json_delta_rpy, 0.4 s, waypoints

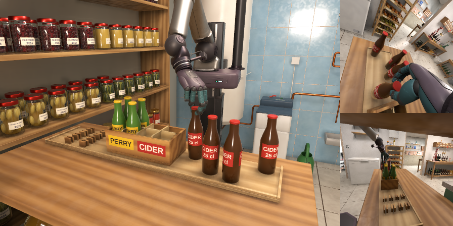R 606 76 186, 0 0 -100, 67 74 0, 20, tips 15 29 124, 24 62 125, 6 64 125, -10 40 57, -21 41 52. Camera 1387 251 410, -91 -31 -28, -32 95 0

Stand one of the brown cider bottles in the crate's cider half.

{"arm": {"position": {"x": 1.0, "y": 5.2, "z": 37.1}, "rotation": {"roll": 0.1, "pitch": -0.5, "yaw": 0.4}, "grip": 0.05, "thumb": {"thumb_x": 0.8, "thumb_y": 16.4, "thumb_z": -5.1}, "index": {"index_x": -1.2, "index_y": -6.3, "index_z": -2.0}, "middle": {"middle_x": -0.2, "middle_y": -10.3, "middle_z": -3.9}, "ring": {"ring_x": 0.1, "ring_y": 1.5, "ring_z": -1.0}, "little": {"little_x": 0.0, "little_y": 0.9, "little_z": -0.9}}}
